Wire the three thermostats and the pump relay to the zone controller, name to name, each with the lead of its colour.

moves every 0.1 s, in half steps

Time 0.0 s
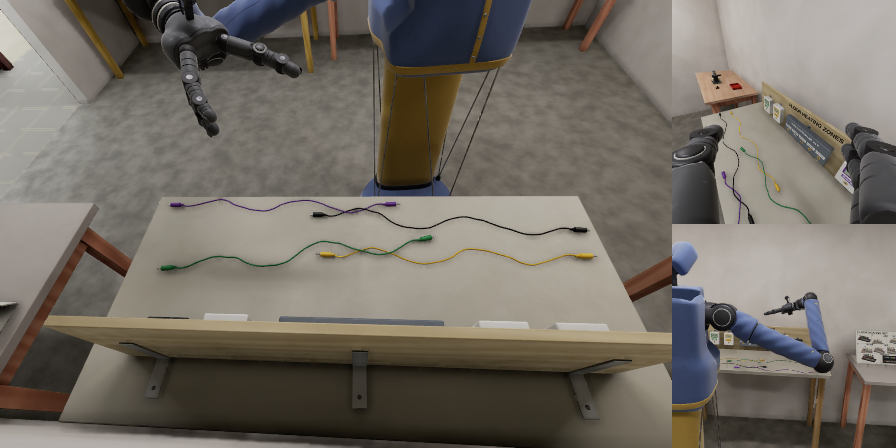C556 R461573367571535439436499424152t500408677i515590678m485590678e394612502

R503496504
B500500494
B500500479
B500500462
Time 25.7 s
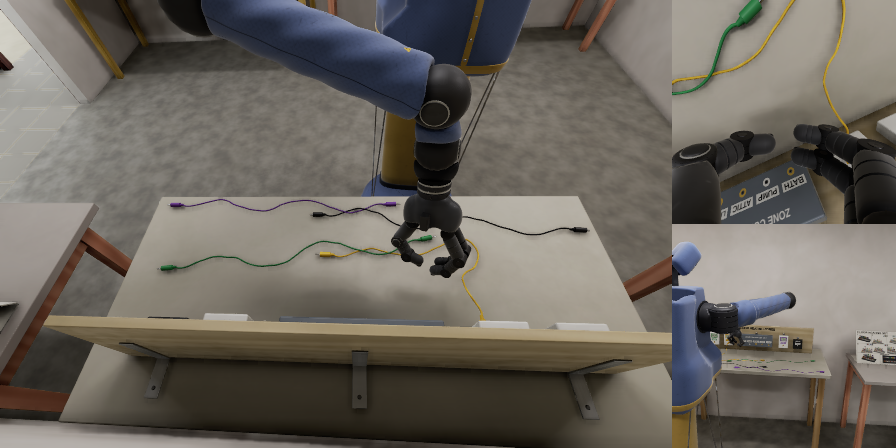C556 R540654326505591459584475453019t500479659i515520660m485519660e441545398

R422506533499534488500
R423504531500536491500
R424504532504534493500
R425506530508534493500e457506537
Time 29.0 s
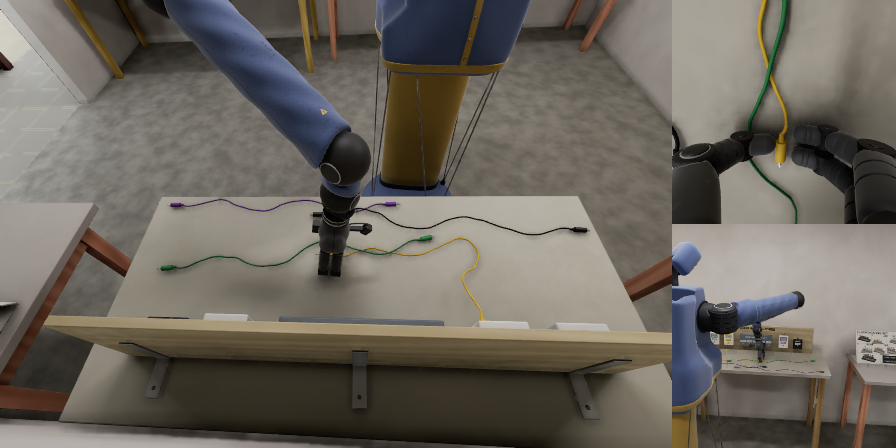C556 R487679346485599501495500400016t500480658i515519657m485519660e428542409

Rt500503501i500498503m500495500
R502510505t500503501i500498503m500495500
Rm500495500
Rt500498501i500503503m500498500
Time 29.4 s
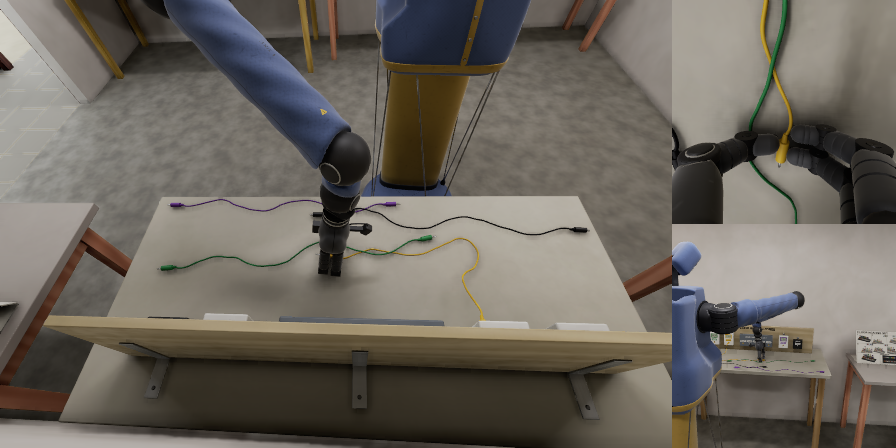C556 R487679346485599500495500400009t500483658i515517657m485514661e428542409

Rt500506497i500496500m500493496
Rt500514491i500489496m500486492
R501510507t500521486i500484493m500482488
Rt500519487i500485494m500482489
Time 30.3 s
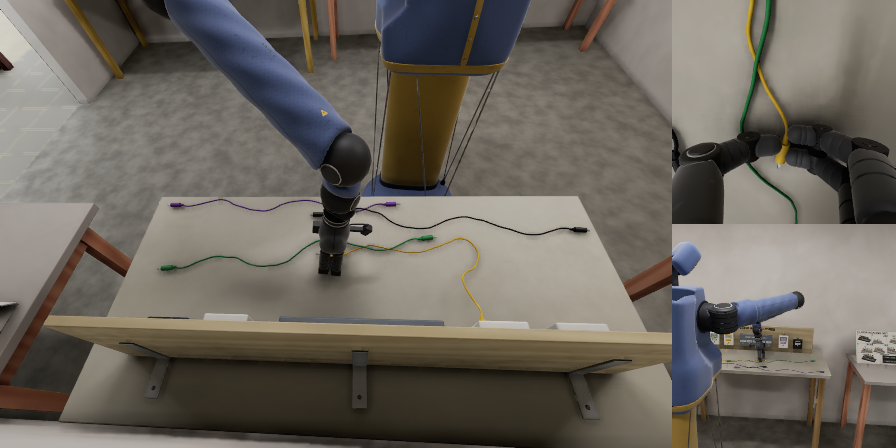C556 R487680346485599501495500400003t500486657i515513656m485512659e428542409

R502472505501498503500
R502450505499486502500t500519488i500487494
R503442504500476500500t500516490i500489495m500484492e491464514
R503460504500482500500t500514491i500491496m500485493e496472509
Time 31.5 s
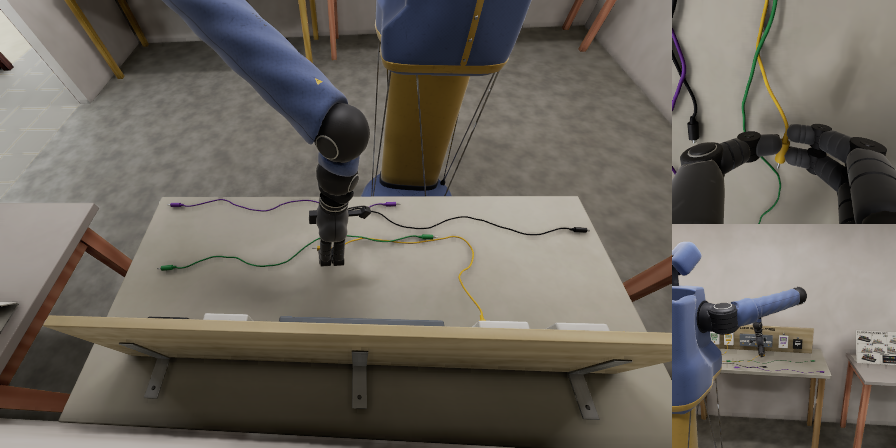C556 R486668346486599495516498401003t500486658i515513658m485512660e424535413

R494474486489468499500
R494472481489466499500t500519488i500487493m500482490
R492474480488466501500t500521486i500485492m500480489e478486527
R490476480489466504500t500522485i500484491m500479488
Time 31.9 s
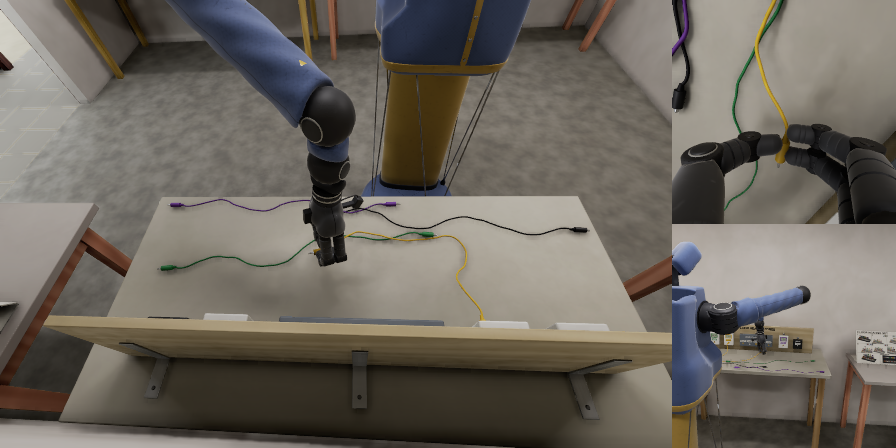C556 R484663342489598484540490409003t500487658i515512658m485512660e420532419

R491476478491464505500
R491478478493464505500t500522484i500484491m500478487
R490480475495464506500
R489484472496466507500e497492505
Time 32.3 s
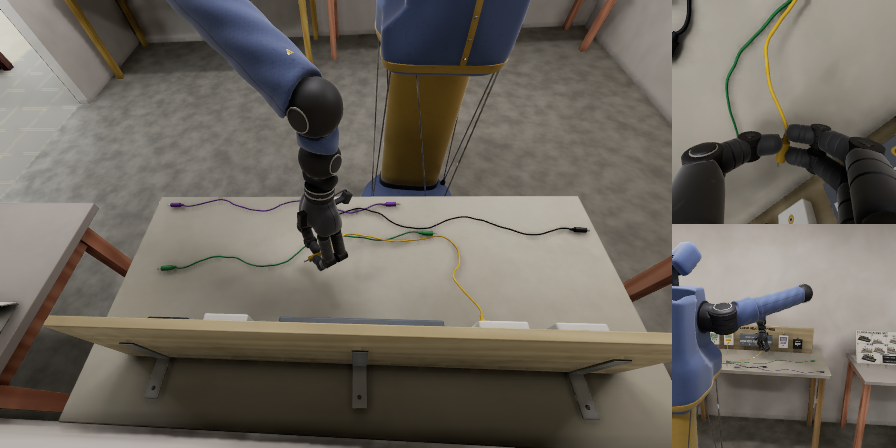C556 R482659336490597476564488424003t500487658i515512659m485512661e417529422

R490486471496466507500e501488503
R490488471498464508500e499496502
R490490471502464510500e496516498
R488494470505466509500e495530496
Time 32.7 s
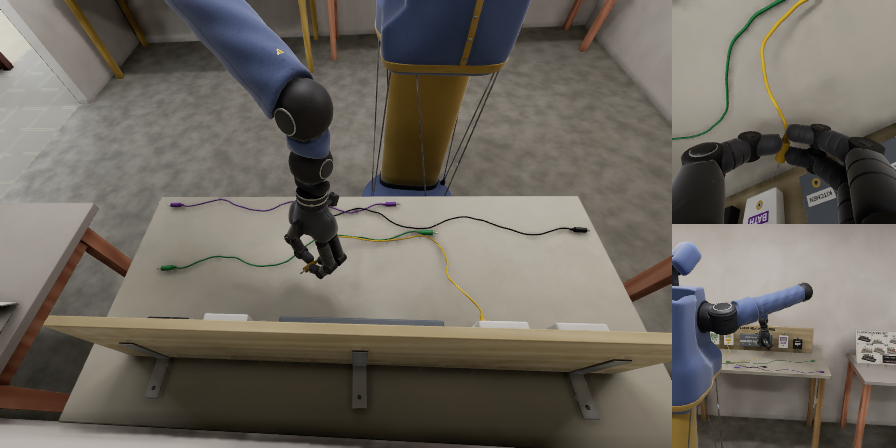C556 R479657329491596474582492444002t500487659i515512659m485512661e417528422

R491498469505466507500
R493500470505466507500
R495500469507466508500
R496500467508466506500
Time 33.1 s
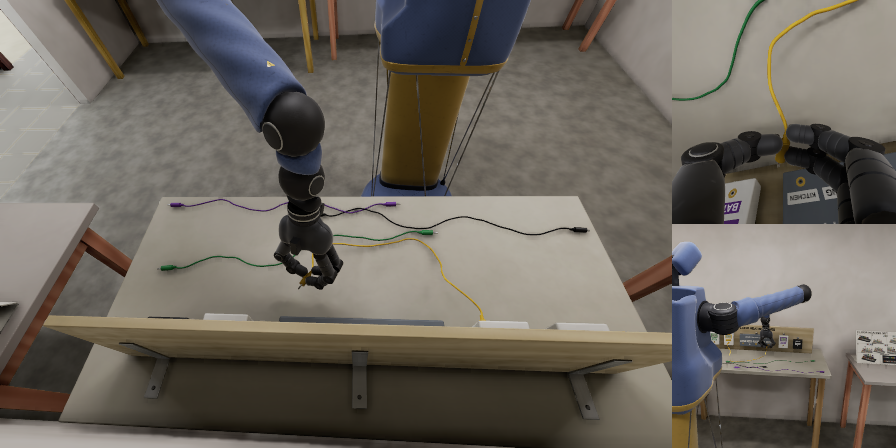C556 R477658322493597477594499467002t500487659i515512659m485512661e420530419

R496502467509466504500
R497504470510466503500
R497506470511466501500e534500467
R498506468511466501500
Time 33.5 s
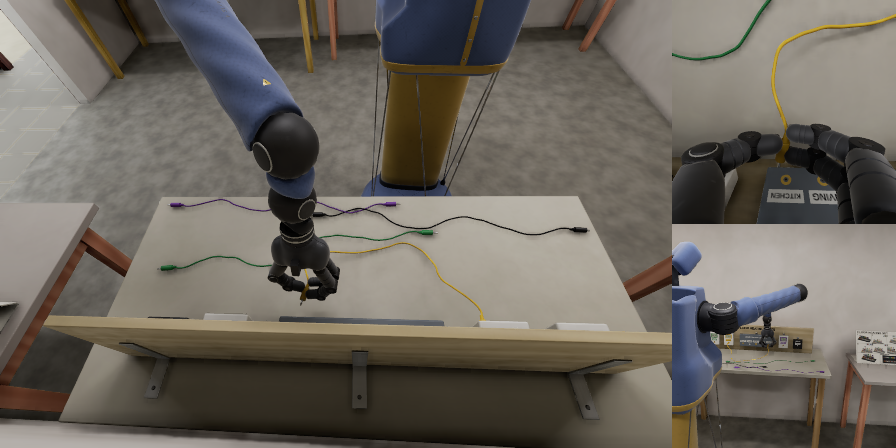C556 R475660314496599483600502493002t500487659i515512659m485512661e426529414

R500506469509466500500
R501510471507476499500
R501508471504488500500
R502502483t500521485i500485491m500479488
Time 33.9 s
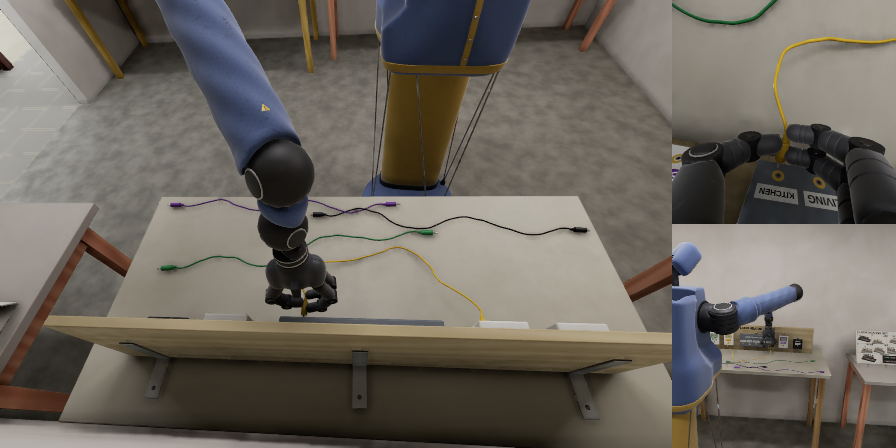C556 R475662307499599489599502511002t500487659i515512659m485512661e432530408

R502498496t500518488i500488493m500482490
Rt500516489i500489494m500483491
hold
hold
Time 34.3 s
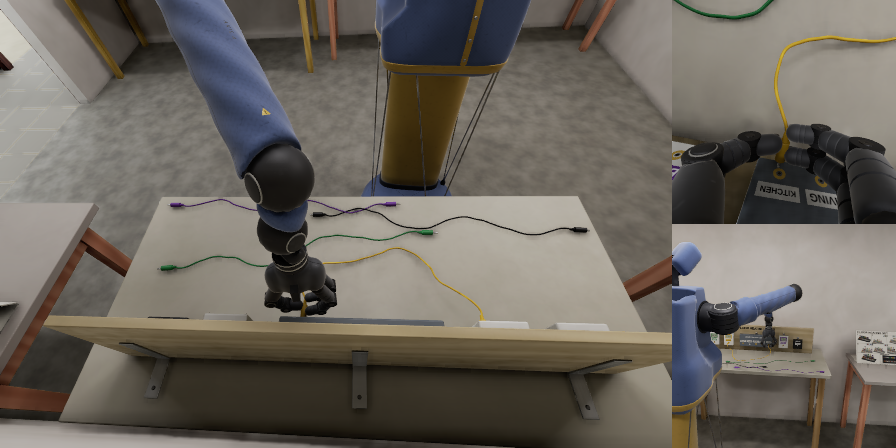C556 R475662307499599489599502511003t500486659i515512659m485512661e432531407

R504496500500498500500
hold
hold
R504494497
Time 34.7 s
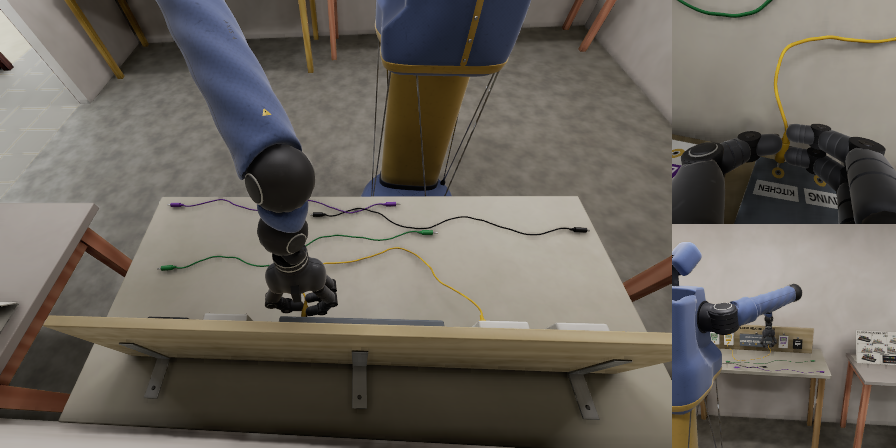C556 R475662306499599489599502512003t500486659i515512659m485512661e433531407

R507492490503500499500
R507494490
R504496491
R501498494
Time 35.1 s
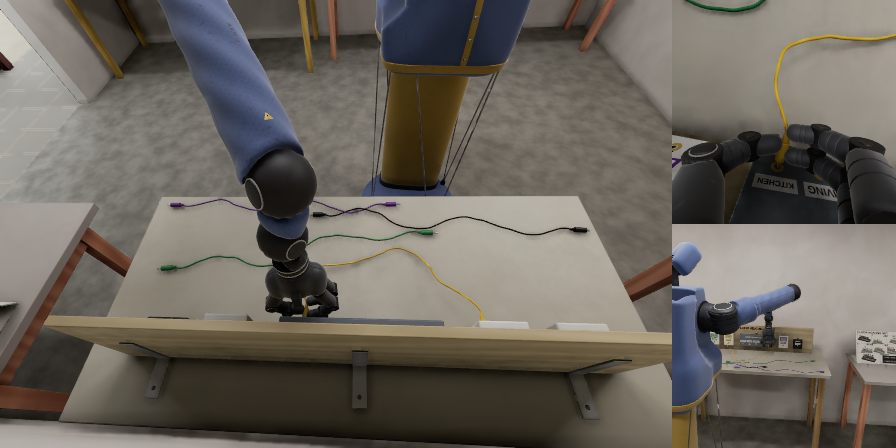C556 R476662304500600490599501512003t500486659i515512659m485511661e435531405

R501496494
R503496495t500517489
Rt500519487i500487493m500481490
Rt500521485i500485491m500480488
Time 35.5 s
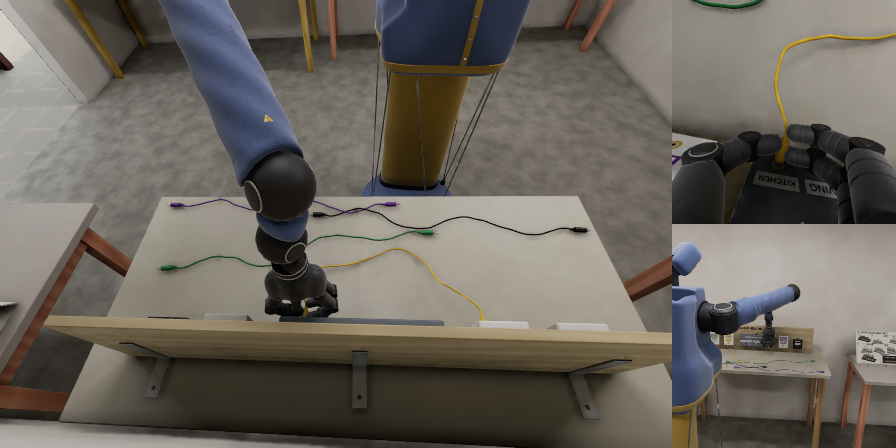C556 R476662303500600490599501512003t500486659i515512659m485512661e436531405

Rt500523483i500483490m500478487
hold
R503496495
R503496488
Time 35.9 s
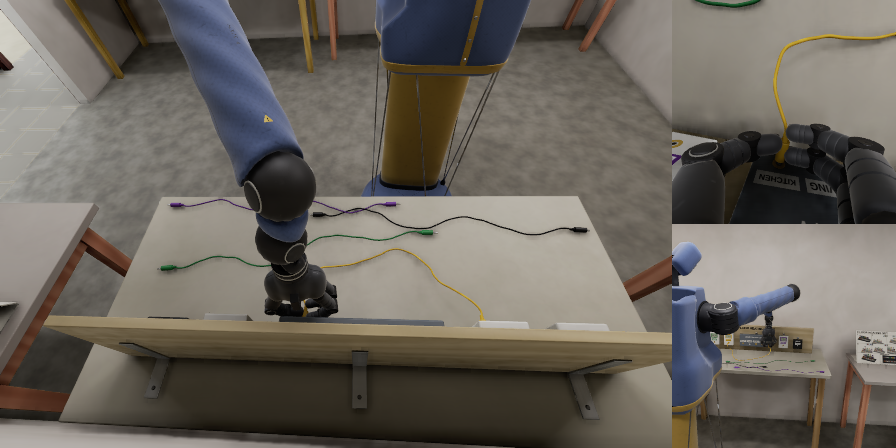C556 R476662303500600490599501512003t500486659i515511659m485511661e436531405

R503496484
R503496484
R502496481
R502496481
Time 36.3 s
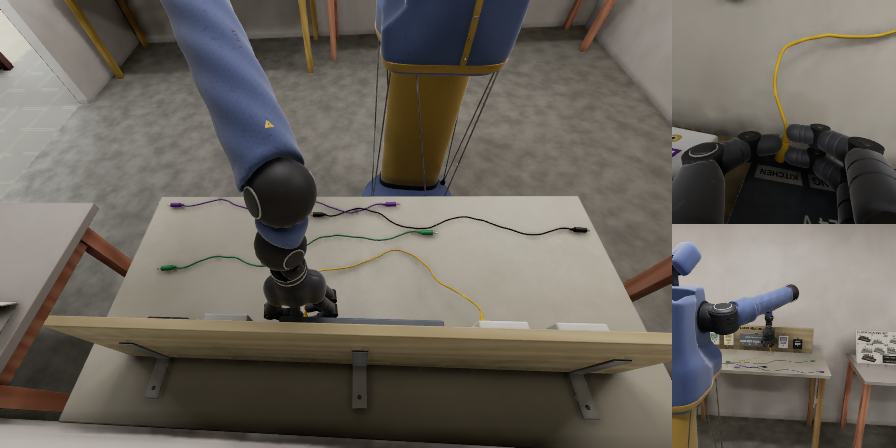C556 R476662301500600491599501512002t500486659i515511659m485511661e438532403

R503496486
hold
hold
R503496495
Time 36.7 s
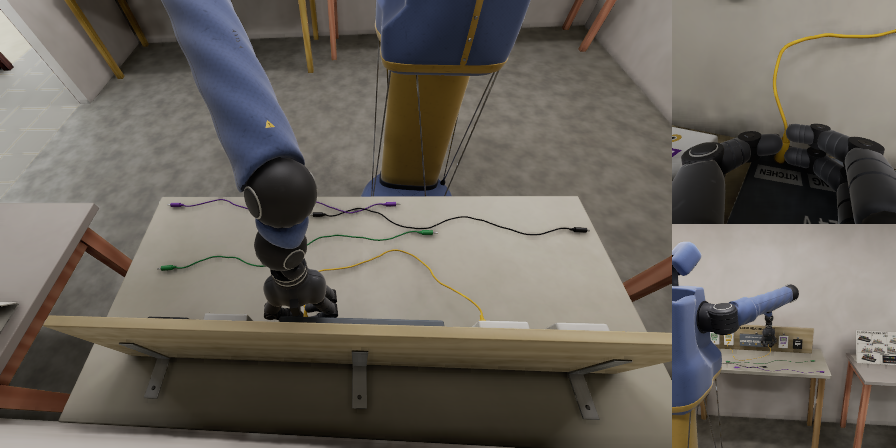C556 R476662301500600490599501512002t500486659i515511659m485511661e438532403

R504496502e504498497
R503498504
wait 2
R504498500t500521485i500486491m500481488
Rt500510492i500494496m500491494
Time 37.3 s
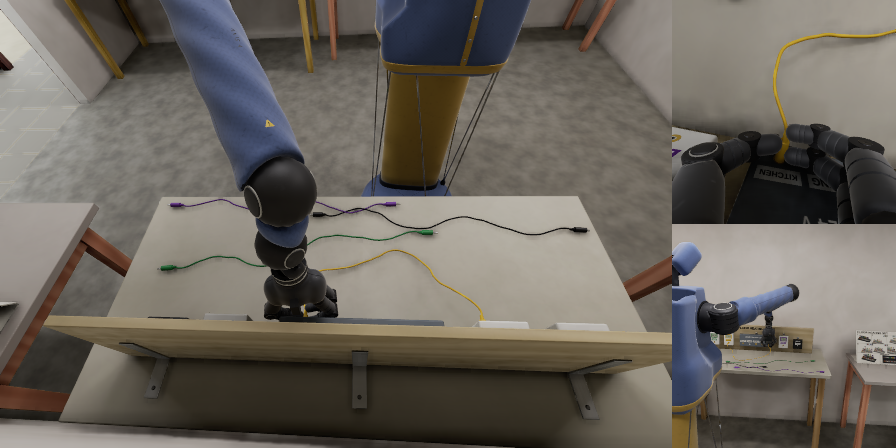C556 R476662301500599490599501512002t500486659i515511659m485511661e437531403

Rt500497499i500504500m500504498
Rt500493500i500508501m500508499
R503498499t500493500i500508501m500509500
Rt500494500i500507501
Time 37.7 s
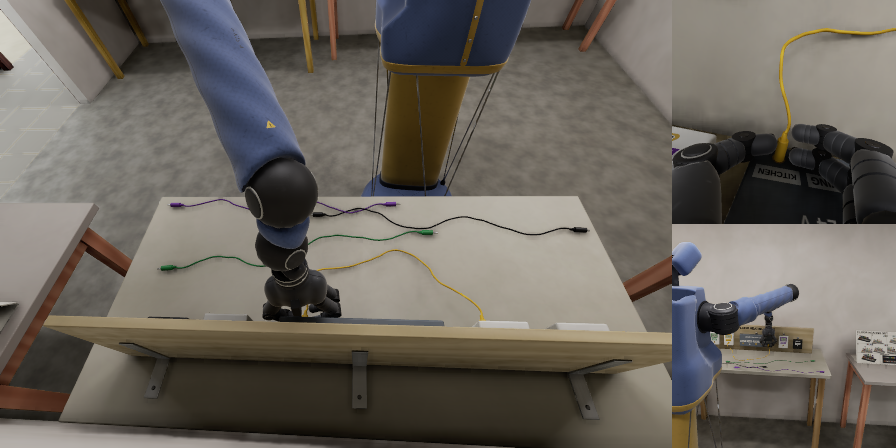C556 R476662301500600490599501512017t500479659i515519660m485518660e438531403

Rt500497500i500502500m500503501
R501492507t500500501
R503478526499502502500t500501500
R503464548497506501500i500499500m500499500
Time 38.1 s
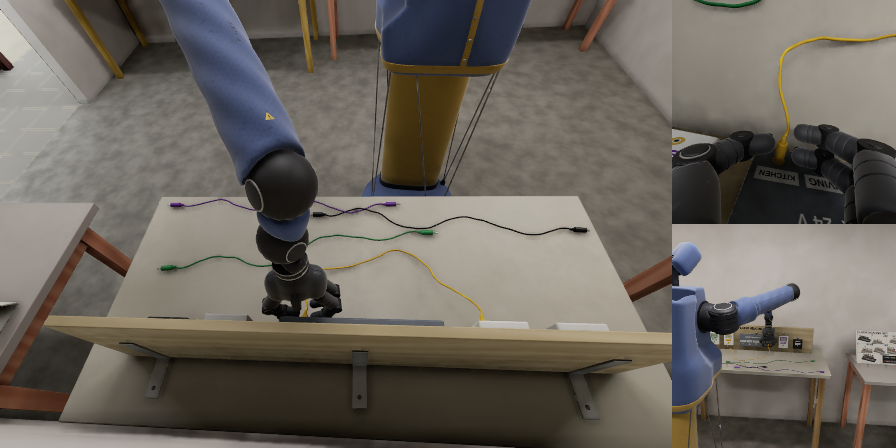C556 R476660304499599490599502511019t500478659i515520660m485520660e436530405

R502456565490514502500
R494456571480524504500e433482565
R471470564479530503500e430492570
R444484551479532501500e429506572
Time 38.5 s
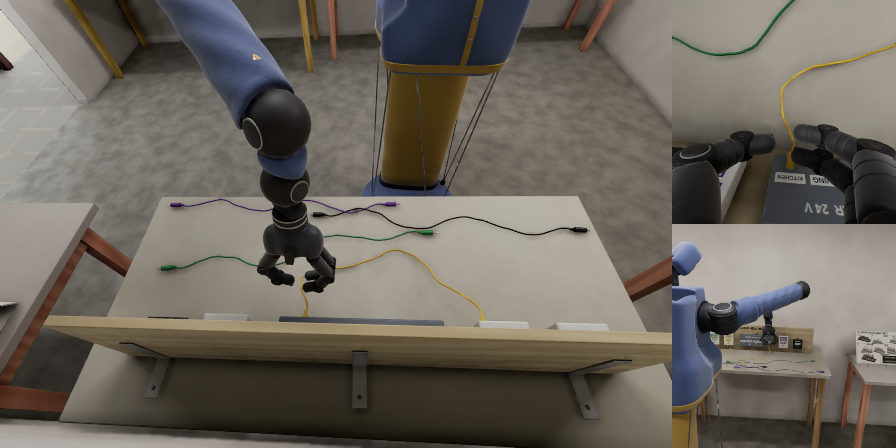C556 R471652318494597476600504492018t500479658i515520660m485519660e422525419

R425498539479532501500e427536573
R418500531479532501500e424552579
R412504530480532499500e435546575
R411504528483532498500
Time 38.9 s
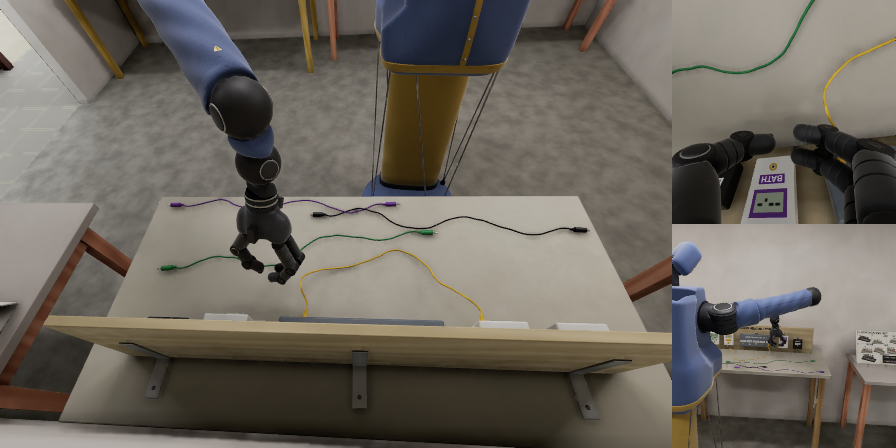C556 R452653324487593465595501468018t500479658i515520660m485519660e406533435

R408504529486534497500
R404504524487536494500e458526564
R401506525491536491500e465520559
R399506524495536491500
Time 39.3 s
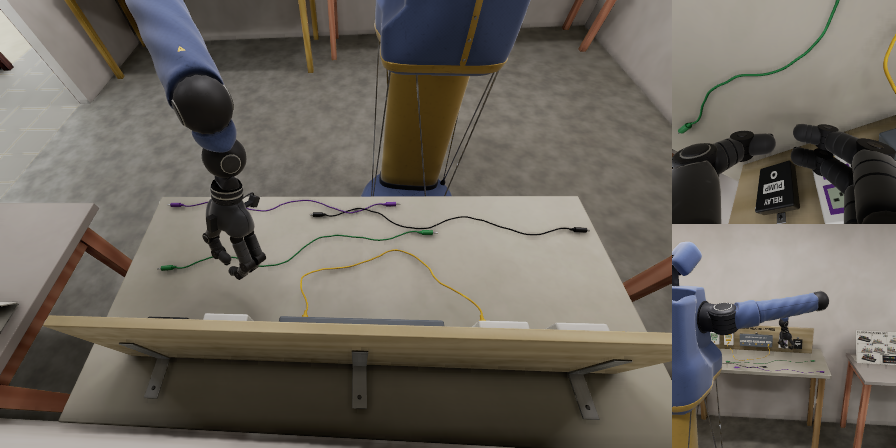C556 R430655329482591462582492444018t500479658i515520660m485519660e397537450

R399504524500536491500
R405504522504536491500
R407504522510534489500e494506513
R409504522512534488500e499500502
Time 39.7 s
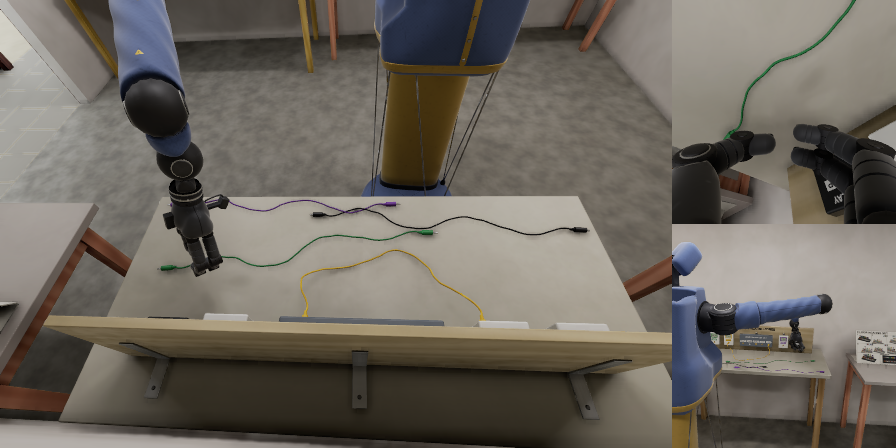C556 R409657333481594471564489424018t500479658i515520660m485519660e393540456

R413502520512534488500
R414502521516534490500
R417502520518532491500
R421500515517532493500
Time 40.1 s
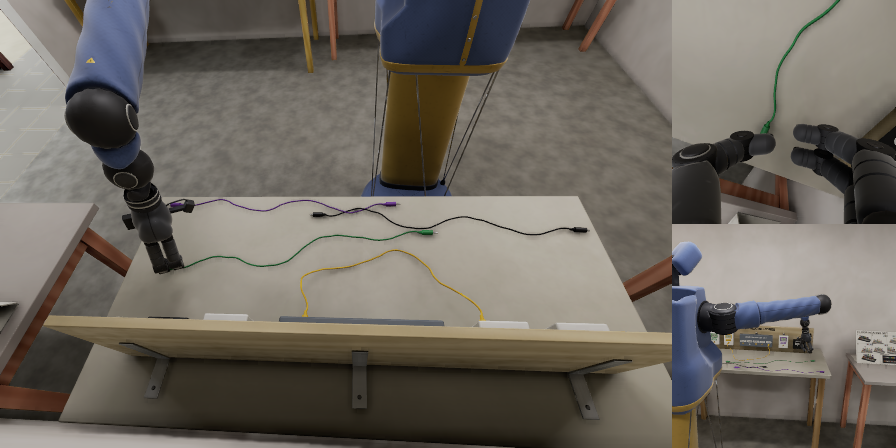C556 R389658337484598486542495410018t500479658i515520660m485519660e394541454

R433500514514528494500e521502457
R452500512512520495500
R476496508507510499500
R494496504
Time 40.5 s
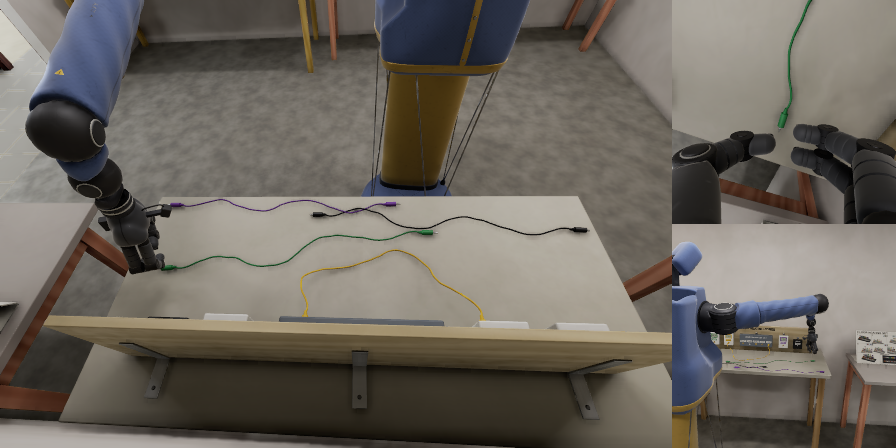C556 R380659339486599496531500405018t500479658i515520660m485519660e397541448

hold
hold
R504524502500510500500t500499500i500502500m500502500
R506550501500520500500
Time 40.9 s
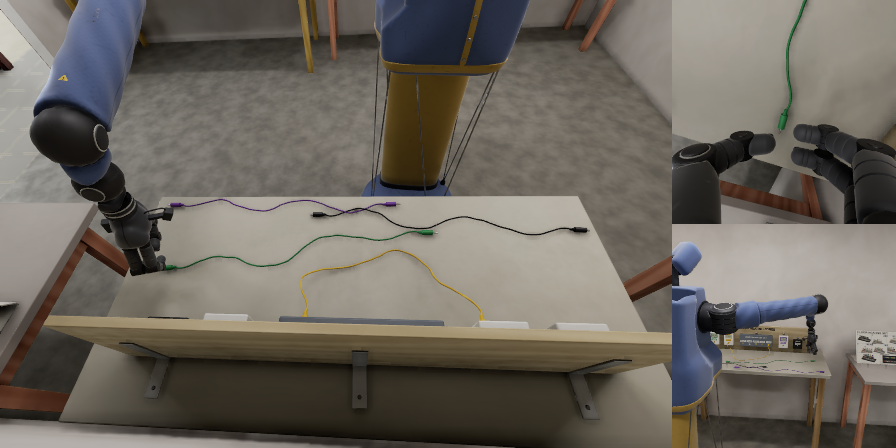C556 R381663339486599496526500403019t500478658i515520660m485520660e398542447

R506568501499526502500
R504568500499526502500
R504556502499518502500
R504538502e509526482
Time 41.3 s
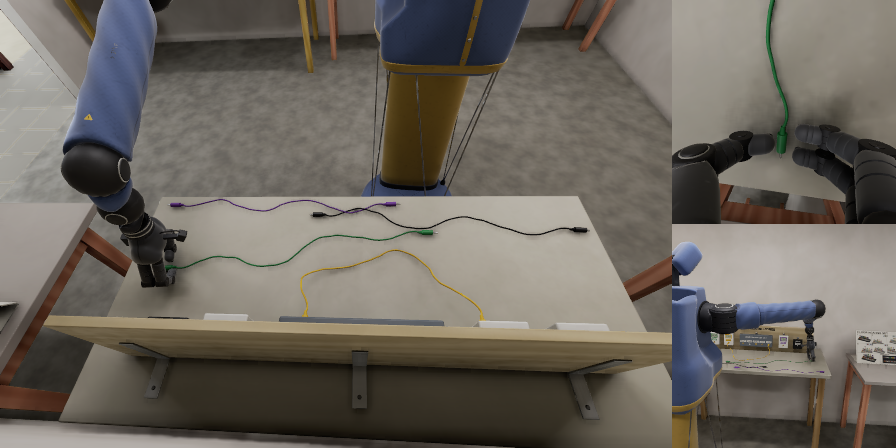C556 R381677339484599499511501401021t500478658i515522660m485521660e400550442

R503524504e506518487
R503516504
R503510504i500500501
R503508504500500500500
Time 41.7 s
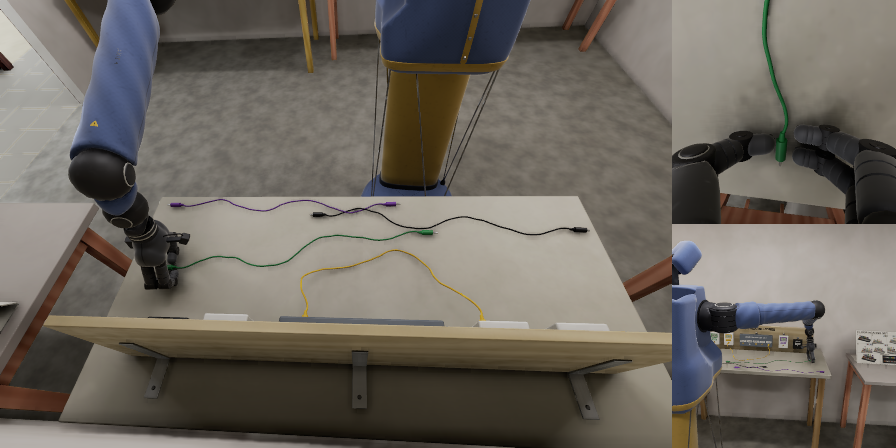C556 R381679339484599498510500401020t500478658i515520658m485521660e400552442

Ri500501503
Rt500499501
Rt500503501i500499503m500496500
R502508505t500504501i500498503m500495500
Rm500495500
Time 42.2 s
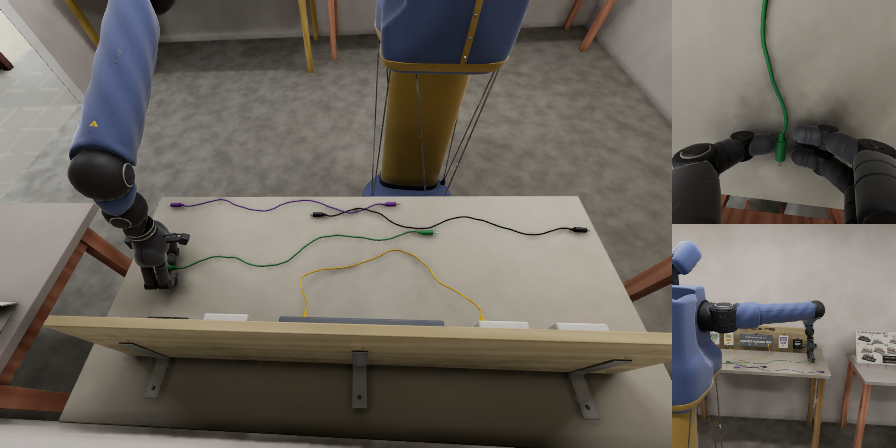C556 R381679338485599498510499401016t500480658i515519658m485519660e400552442

Rt500503501i500498503m500495500
Rt500503501i500498503m500495500
Ri500498503m500495500
Rt500498500i500497502m500498499
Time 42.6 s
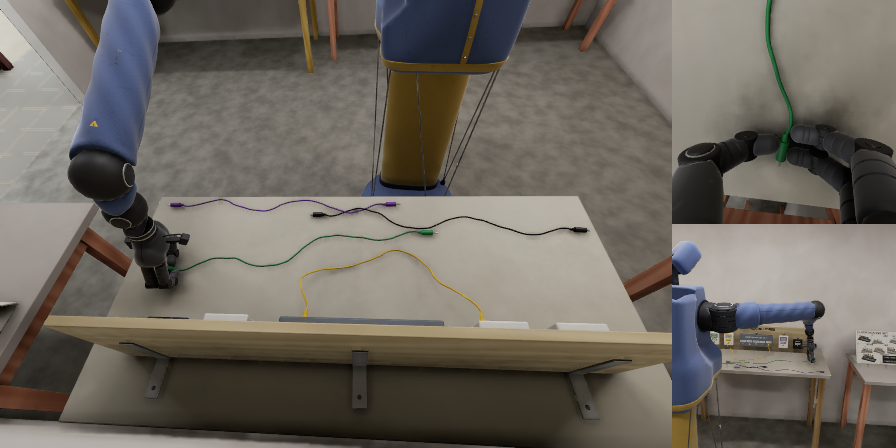C556 R381679338485599498510499401009t500484658i515516658m485514661e400552442

Rm500500499
Ri500497502
hold
Rt500499501
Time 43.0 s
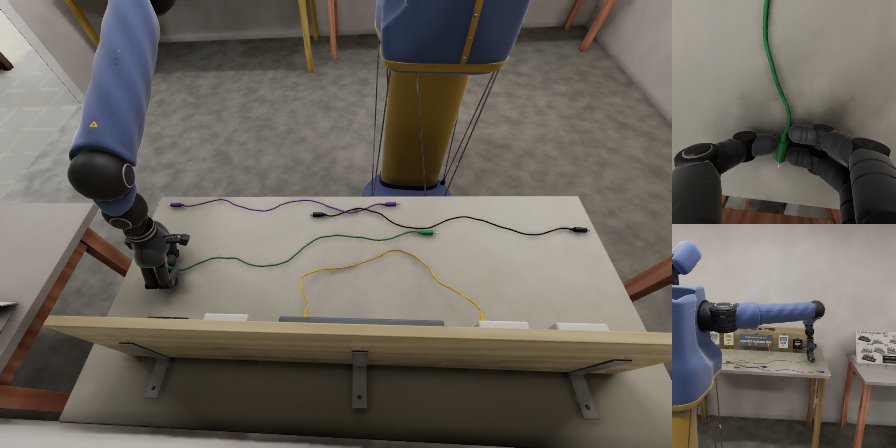C556 R381679338485599498510499401010t500482658i515514657m485514660e400552442

Ri500498502
hold
Rt500504499i500500501m500497499
R501506507t500513494i500493498m500490495
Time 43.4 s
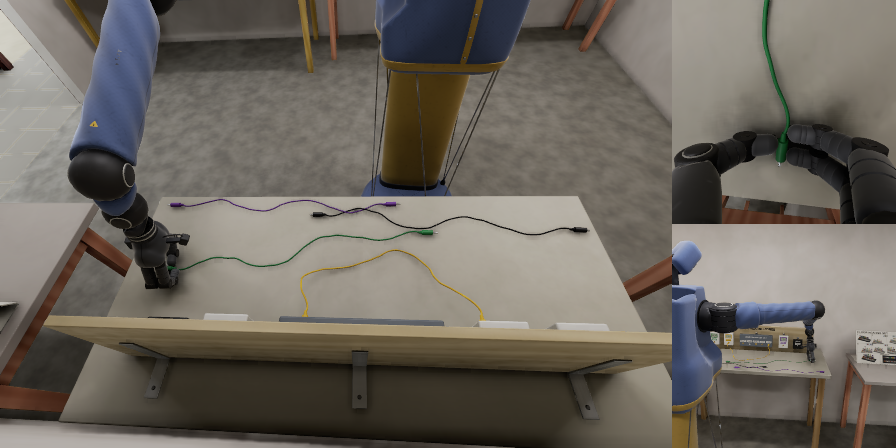C556 R381679338485599498510499401009t500482658i515513657m485514660e400552442

R501492507t500520488i500487494m500484490
R501472507501498503500t500520487i500484493m500482489
R503450504501486503500t500519488m500482490
R505440504500476500500t500516491i500489495m500485493
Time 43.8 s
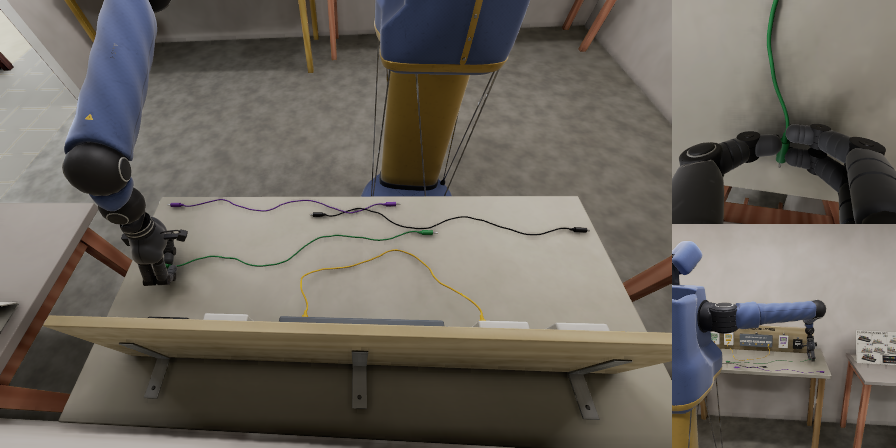C556 R381675339484599498514500401003t500486657i515511658m485512659e399550444

R505458503500482500500t500514492i500490496m500486494
R504484502t500515491i500489495
Rm500485493
R502498501m500485492
